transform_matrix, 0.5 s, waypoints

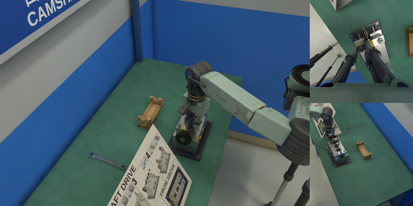R 578 166 152, 0 0 -100, 90 -43 0, 19. Base. Camera 418 909 945, 29 -68 -67, -93 -37 -3
matrix: 0.435 0.901 0.003 0.578 0.901 -0.435 0.000 0.166 0.001 0.003 -1.000 0.152; gripper: 0.019
base: 0.000 0.000 0.000

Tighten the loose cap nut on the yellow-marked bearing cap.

matrix: -0.417 0.909 0.005 0.577 0.909 0.417 -0.003 0.166 -0.005 0.003 -1.000 0.149; gripper: 0.000
